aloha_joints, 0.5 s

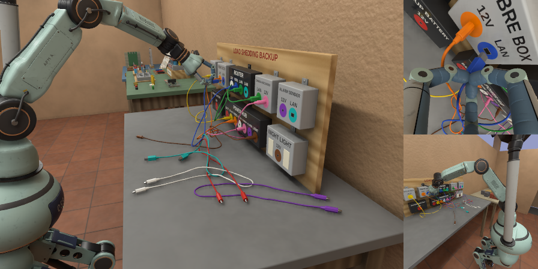R joints -32 27 78 127 -36 -49, 648 281 211, 71 -4 -70, 28 -90 33, 1, tips 0 -10 133, 5 2 130, -8 6 133. Torso joints 171. Base. Camera 319 -869 424, 22 91 -35, 97 -25 -4
[-0.559, 0.475, 1.356, 2.211, -0.635, -0.852, 0.01, 0.000, -0.010, 0.133, 0.005, 0.002, 0.130, -0.008, 0.006, 0.133, 0.171, 0.000, 0.000, 0.000]

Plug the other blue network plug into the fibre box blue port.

[-0.574, 0.522, 1.246, 2.306, -0.769, -0.888, 0.00, 0.000, -0.004, 0.129, 0.000, 0.000, 0.127, 0.000, 0.000, 0.126, 0.171, 0.000, 0.000, 0.000]
